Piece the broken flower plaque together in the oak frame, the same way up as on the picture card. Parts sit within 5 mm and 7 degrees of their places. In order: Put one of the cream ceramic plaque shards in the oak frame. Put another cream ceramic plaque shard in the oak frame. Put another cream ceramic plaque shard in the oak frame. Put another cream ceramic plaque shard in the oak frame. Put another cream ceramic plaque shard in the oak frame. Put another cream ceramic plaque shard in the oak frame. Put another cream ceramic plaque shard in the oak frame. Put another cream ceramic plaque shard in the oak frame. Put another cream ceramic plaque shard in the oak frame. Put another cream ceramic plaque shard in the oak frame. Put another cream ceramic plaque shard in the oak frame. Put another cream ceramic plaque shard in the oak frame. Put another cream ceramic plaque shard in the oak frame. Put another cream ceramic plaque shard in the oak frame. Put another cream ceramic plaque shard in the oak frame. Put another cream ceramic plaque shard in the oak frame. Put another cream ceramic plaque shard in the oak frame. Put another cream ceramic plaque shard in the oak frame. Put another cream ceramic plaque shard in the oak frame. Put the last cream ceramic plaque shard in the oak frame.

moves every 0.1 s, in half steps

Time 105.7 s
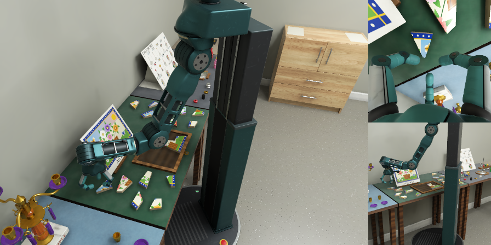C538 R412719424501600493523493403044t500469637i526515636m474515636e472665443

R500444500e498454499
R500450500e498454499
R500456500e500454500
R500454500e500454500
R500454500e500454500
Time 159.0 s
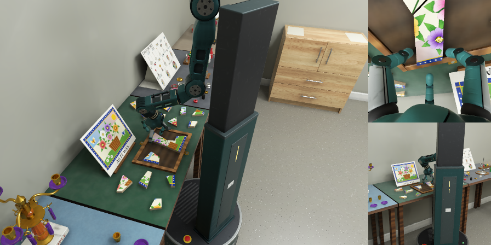C538 R459727515483598513410490458070t500452653i540523653m469518641e513641501

R500498500t500503500i497498498m500500499
R500488500t500508493i492496490m505497493
R502478501t500511488i489494485m505497493
R505476507498510499500t500512485i491495486m503498496
R512480517497522501500t500508494i499499500m503498497
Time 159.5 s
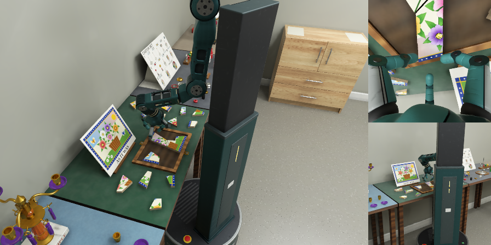C538 R460724516484598513409490460051t500465642i529517639m472516638e514641501

R520484532496542500500t500502502i497498502m507496495
R530488547493562501500t500497503i498499498m500500499
R532490556492574503500t500499496i498499494
R536492558492576503500t500502494i500500496
R535492560493576505500t500504496i498499498m503498499
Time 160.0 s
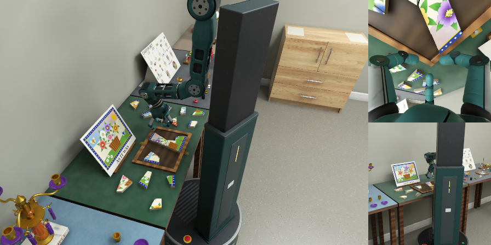C538 R467721527489598514401488512046t500467638i527515637m473515636e515641501

R536492558492578507500t500502499i500500499m500500501
R537494559494578508500i500500499
R537494559494576508500i501501500m498501501
R537498559494576508500
R537500559492578507500
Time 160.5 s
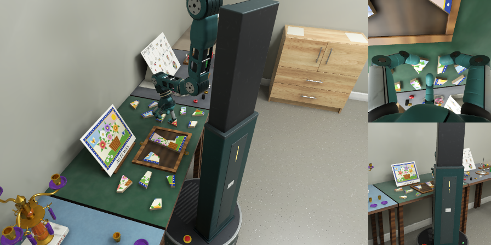C538 R477719544492599513438485577045t500469637i527515636m473515636e515641503

R537502559492578507500
R536502561494576508500
R536502558495576506500
R536502558496576507500
R536504558498578508500
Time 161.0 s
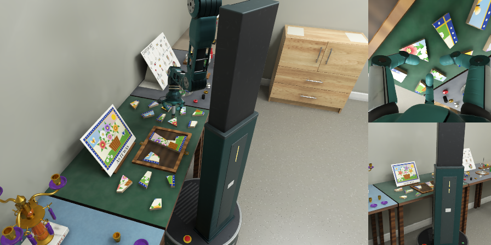C538 R486720559494599512502488599045t500469637i527516636m473515636e513641510

R537506559500578509500
R537506559500576509500
R537506559503576508500
R536508558505578507500
R535510556505576507500
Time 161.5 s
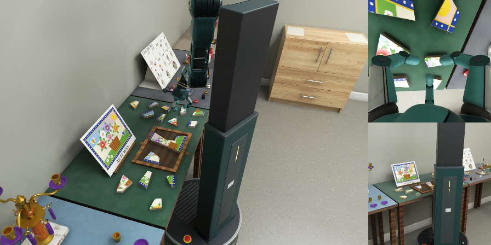C538 R496722574497598517566489575045t500469637i527516636m473515636e515640515

R532510552506568505500
R528508546504560504500
R520508530504544502500
R512506520504526502500
R505510507502512501500
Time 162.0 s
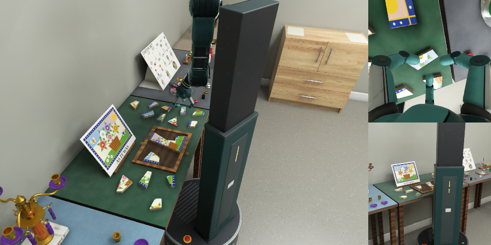C538 R502724583501598520590490542045t500469637i527516636m473515636e517640518

R501514503
R500516500
R500514500
R500510500
R499506502
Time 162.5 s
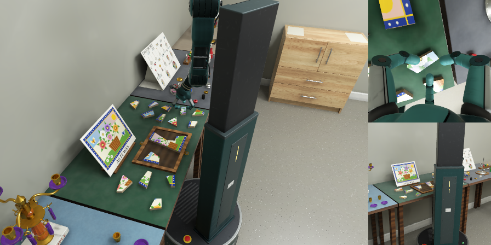C538 R502727583502598520590490542045t500469637i527516636m473515636e517639520

R498504499
hold
hold
hold
R500508500
R500516500501500498500
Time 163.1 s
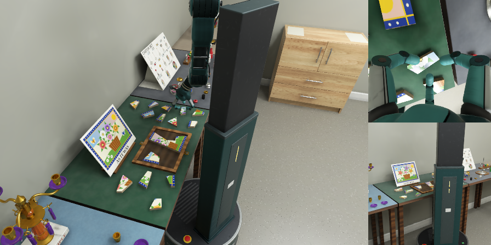C538 R502728583502598520590490542045t500469637i527516636m473515636e517639520

R500520500
R500518500
R502514501
R500510500
hold
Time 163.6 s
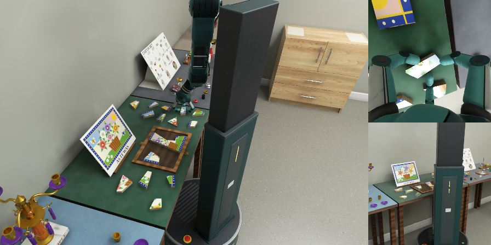C538 R502732583502598521590489542045t500469637i527516636m473515636e517639523

hold
R500500500
Rt500506499i496498500m504498500
hold
Ri496498500m504498500
Rt500503500i496498500m504498500
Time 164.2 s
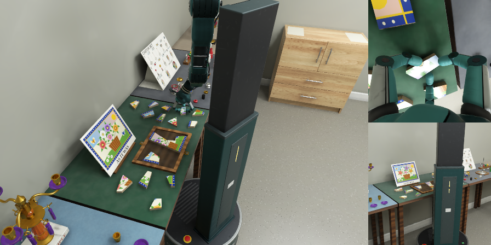C538 R502733583502598521590489542037t500474636i524514636m477514636e517638523

Rt500500499i498499499m502499499
Rt500503498i495497497m506497496
Rt500506496i492495495m510494494
Rt500508496i491495495m511494494
Rt500509496i493496497m512493494
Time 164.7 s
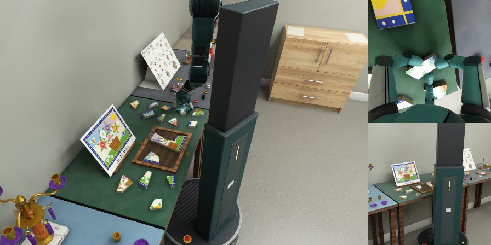C538 R502733583502598521590489542029t500474636i515509632m478513636e517638523

Rm512493493
hold
Rt500509495
hold
hold
R500480500
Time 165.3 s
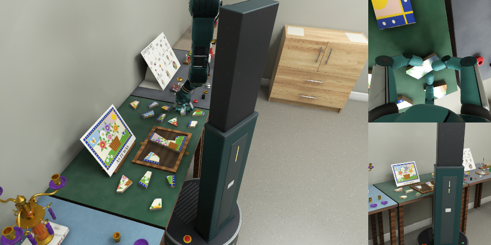C538 R502733583502598521590489542026t500475636i512507630m477513637e517638523

R499462497
R496458487500490500500
R487466469500476500500
R473476442500454500500
R462484416500436500500
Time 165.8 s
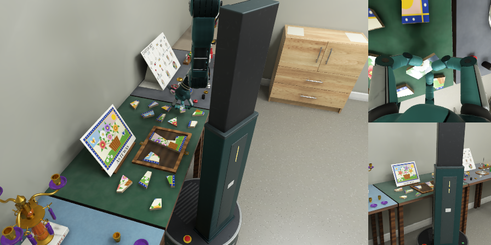C538 R499724577499598521582489556026t500475637i512507630m478513637e517640514

R454490401500424500500
R450492394500420500500
R450494394499418502500
R452496395497418501500
R451498397498420499500
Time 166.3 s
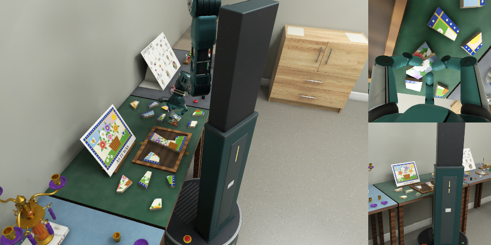C538 R486722550485598515526489596026t500475637i512507630m478513637e518641499

R449500396500420500500
R450500394499418502500
R452502395497418501500
R449504396498418499500
R449506396500418500500
